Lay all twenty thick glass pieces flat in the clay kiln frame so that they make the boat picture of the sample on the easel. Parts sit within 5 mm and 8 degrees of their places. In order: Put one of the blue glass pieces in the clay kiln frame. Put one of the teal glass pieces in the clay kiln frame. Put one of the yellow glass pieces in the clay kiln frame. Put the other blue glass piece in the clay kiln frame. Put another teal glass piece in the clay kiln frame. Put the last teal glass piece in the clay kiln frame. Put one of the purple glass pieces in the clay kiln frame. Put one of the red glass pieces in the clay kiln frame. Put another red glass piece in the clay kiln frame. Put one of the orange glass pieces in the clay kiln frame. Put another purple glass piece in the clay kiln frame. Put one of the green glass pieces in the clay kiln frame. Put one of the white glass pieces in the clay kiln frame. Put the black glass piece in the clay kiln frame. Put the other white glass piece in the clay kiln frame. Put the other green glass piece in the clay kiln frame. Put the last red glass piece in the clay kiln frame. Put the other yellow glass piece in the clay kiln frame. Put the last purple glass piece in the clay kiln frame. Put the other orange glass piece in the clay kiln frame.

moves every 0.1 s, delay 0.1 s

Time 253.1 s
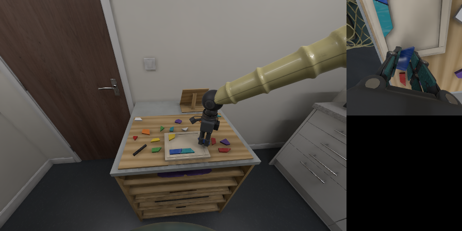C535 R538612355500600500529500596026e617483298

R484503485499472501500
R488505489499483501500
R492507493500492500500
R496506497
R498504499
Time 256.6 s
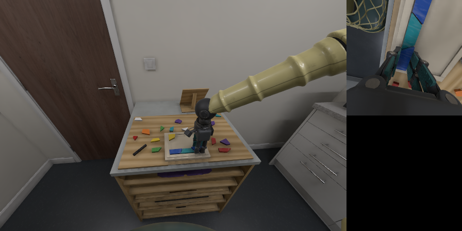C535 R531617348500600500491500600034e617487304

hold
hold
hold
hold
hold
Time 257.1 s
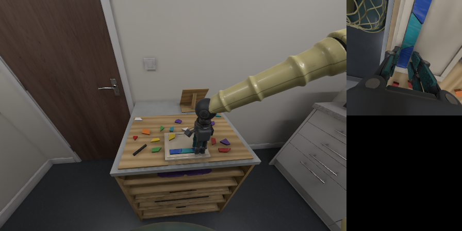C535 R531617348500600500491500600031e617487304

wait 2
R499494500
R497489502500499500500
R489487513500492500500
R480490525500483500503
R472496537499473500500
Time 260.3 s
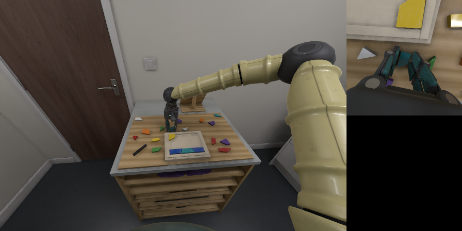C535 R496624393500600500401500515033e593517342

hold
hold
hold
R500499500500500500490
hold
hold
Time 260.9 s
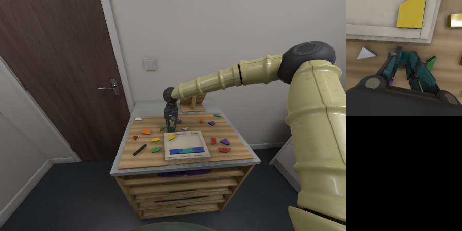C535 R496624393500600500401500515022e593517342

hold
R500494499500501500500
R500486498500504500500e503494496
R500474494500517500500e502483490
R501468485500530500500e500471482
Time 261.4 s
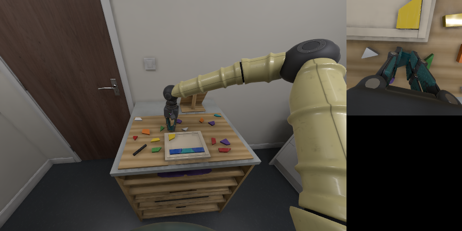C535 R496620393500600500402500521022e594516341

R501476467500538500500e500464476
R502489450500542500500e498462472
R503497443500544500500e495461470
R503500442499544500500e491461469
R503502446499543500500e486463470
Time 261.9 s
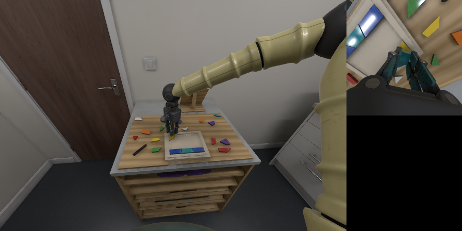C535 R497612367499600501451499587022e592492324

R503504453499540500500
R502506469499527500500
R501509484499513500500
R500508495
R500504499
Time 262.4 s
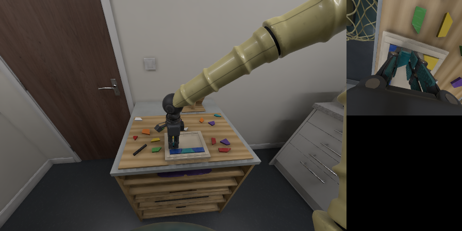C535 R499615352500600500491500600022e585482316

hold
hold
hold
R499502500
R499504500
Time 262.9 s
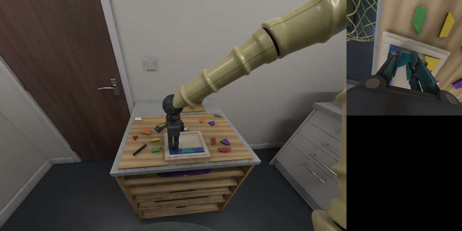C535 R498615352500600500491500600022e585482316

R499504500
R500503500
R500502499
hold
R499501500
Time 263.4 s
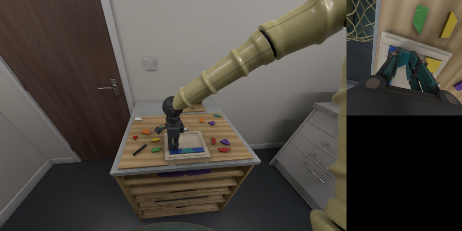C535 R498617352500600500491500600022e584483317

R500502500
R500500500
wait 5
R500499499
R500499498
hold
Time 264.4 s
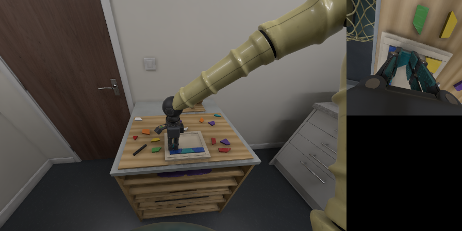C535 R498617352500600500491500600022e584482317

R499500499
hold
hold
R500500500500500500510
R500500500500500500505
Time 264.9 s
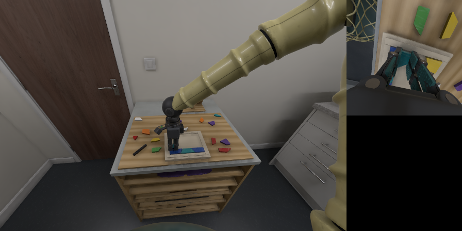C535 R498617351500600500491500600022e584482317

hold
hold
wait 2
R500496500
R501493500
R504490503
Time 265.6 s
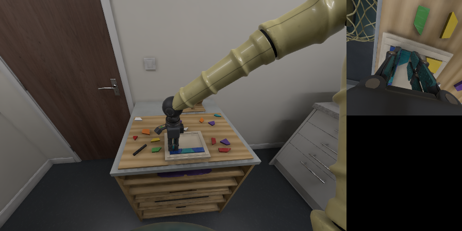C535 R498616351500600500491500600027e585482316

R509488508500501500500
R516491516500503500500
R523496522500506500500
R527499526500514499500
R530500528500524499500e510500496
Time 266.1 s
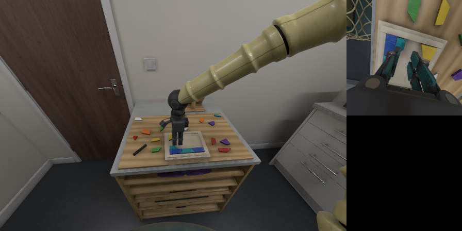C535 R505612358499600500496500600027e591482314

R530500529500534500500
R530501529501542500503
R530501529501548499500
R529500528500551499500e483489493
R530499529500552500500e483491495
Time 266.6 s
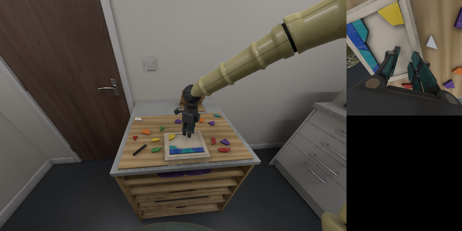C535 R522613374500600500560500580030e591479311

R531501529501551500503e479491497
R531500529501551499500e476492500
R530500529500551499500e475495502
R530500529500551499500e474497504
R530501529501552499503e473499507
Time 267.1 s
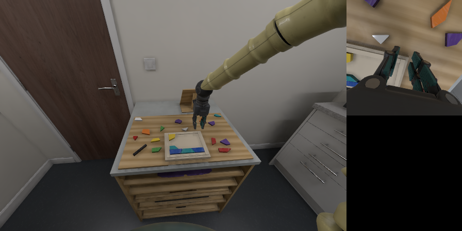C535 R541613392499600499599500484033e578476311

R530500529501552499500
R530500528500551499500
R530501528500551499500
R530502529501551499500e476510515
R530501529501551499500
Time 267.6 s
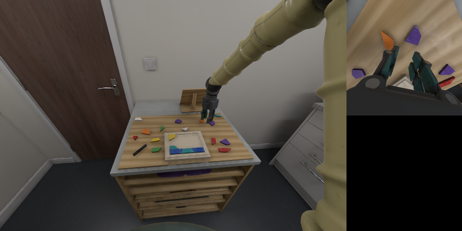C535 R557613408500600499540499408036e564479317

R531500528501551500500
R530500529501548500500
R530501529500545499500
R528501527500537499500
R525501524501527499500e498518517
